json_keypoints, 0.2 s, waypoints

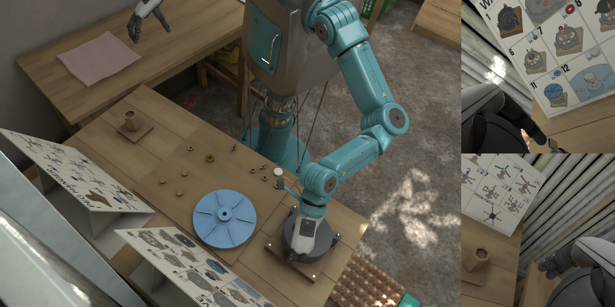R 476 -158 310, 0 0 -100, 100 0 0, 96, tips 15 -12 123, 21 106 124, 4 106 125. L 411 645 123, -1 2 -100, -64 -77 -1, 8, tips 17 -31 124, 15 -65 126, 6 -43 69. Camera 709 821 973, -28 -51 -81, -88 48 1
{"right": {"points": [476.2, -158.0, 430.4, 418.1, -158.1, 310.5, 534.1, -158.2, 310.4], "thumb": [15.0, -12.0, 123.1], "index": [21.2, 105.6, 124.3], "middle": [4.0, 106.3, 125.3]}, "left": {"points": [411.4, 642.7, 243.3, 401.7, 634.2, 123.1, 419.8, 655.7, 123.4], "thumb": [16.6, -30.8, 123.9], "index": [15.4, -64.5, 125.5], "middle": [6.4, -43.4, 69.4]}}

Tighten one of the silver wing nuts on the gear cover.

{"right": {"points": [475.3, -158.9, 430.8, 417.3, -159.0, 310.8, 533.3, -158.8, 310.8]}, "left": {"points": [414.9, 629.5, 273.3, 402.4, 619.3, 153.1, 426.4, 643.6, 153.4], "thumb": [15.2, -27.5, 124.4], "index": [15.3, -67.1, 125.6], "middle": [5.9, -43.6, 72.7]}}
